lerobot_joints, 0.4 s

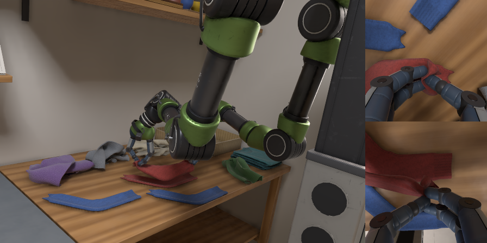R joints 8 2 104 42 -107 94, 467 -206 94, 0 0 -100, 0 -100 0, 0, tips 0 -3 141, 12 6 144, -12 2 143. L joints -34 20 79 -37 -83 -113, 564 -24 94, 0 0 -100, 83 56 0, 0, tips 0 6 142, 12 -7 144, -12 -6 144. Torso joints 697. Base. Camera -266 745 533, 63 -74 -23, -74 -66 13
{"right_j1.pos": 8.3, "right_j2.pos": 1.6, "right_j3.pos": 103.5, "right_j4.pos": 41.6, "right_j5.pos": -106.7, "right_j6.pos": 93.5, "right_grip.pos": 0, "right_thumb_x.pos": 0.0, "right_thumb_y.pos": -2.6, "right_thumb_z.pos": 140.7, "right_index_x.pos": 11.5, "right_index_y.pos": 6.4, "right_index_z.pos": 144.5, "right_middle_x.pos": -11.5, "right_middle_y.pos": 1.7, "right_middle_z.pos": 143.1, "left_j1.pos": -33.8, "left_j2.pos": 20.3, "left_j3.pos": 79.0, "left_j4.pos": -36.7, "left_j5.pos": -83.3, "left_j6.pos": -113.0, "left_grip.pos": 0, "left_thumb_x.pos": 0.0, "left_thumb_y.pos": 6.5, "left_thumb_z.pos": 142.3, "left_index_x.pos": 11.5, "left_index_y.pos": -6.6, "left_index_z.pos": 144.1, "left_middle_x.pos": -11.5, "left_middle_y.pos": -6.4, "left_middle_z.pos": 144.1, "t1.pos": 697.4, "forward.pos": 0.0, "left.pos": 0.0, "turn_left.pos": 0.0}

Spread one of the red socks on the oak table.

{"right_j1.pos": 8.1, "right_j2.pos": 1.6, "right_j3.pos": 103.6, "right_j4.pos": 41.5, "right_j5.pos": -106.6, "right_j6.pos": 93.8, "right_grip.pos": 0, "right_thumb_x.pos": 0.0, "right_thumb_y.pos": 12.0, "right_thumb_z.pos": 132.2, "right_index_x.pos": 11.5, "right_index_y.pos": -9.0, "right_index_z.pos": 137.1, "right_middle_x.pos": -11.5, "right_middle_y.pos": -8.9, "right_middle_z.pos": 137.8, "left_j1.pos": -33.7, "left_j2.pos": 20.3, "left_j3.pos": 78.8, "left_j4.pos": -36.7, "left_j5.pos": -83.1, "left_j6.pos": -113.0, "left_grip.pos": 0, "left_thumb_x.pos": 0.0, "left_thumb_y.pos": -10.9, "left_thumb_z.pos": 132.5, "left_index_x.pos": 11.5, "left_index_y.pos": 8.1, "left_index_z.pos": 137.2, "left_middle_x.pos": -11.5, "left_middle_y.pos": 6.8, "left_middle_z.pos": 138.0, "t1.pos": 697.4, "forward.pos": 0.0, "left.pos": 0.0, "turn_left.pos": 0.0}
